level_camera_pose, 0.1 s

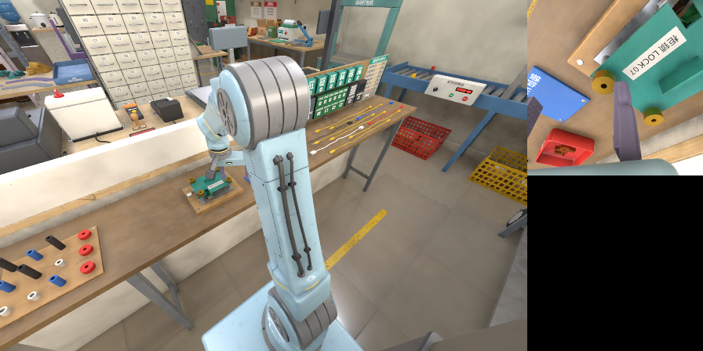R -134 455 501, 1 100 0, -100 1 -6, 72. Base. Camera 541, 0 67 74, 100 0 0
R467614375501600500400501494072 B500500500

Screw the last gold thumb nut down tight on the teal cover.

R473606371501600500403501476072
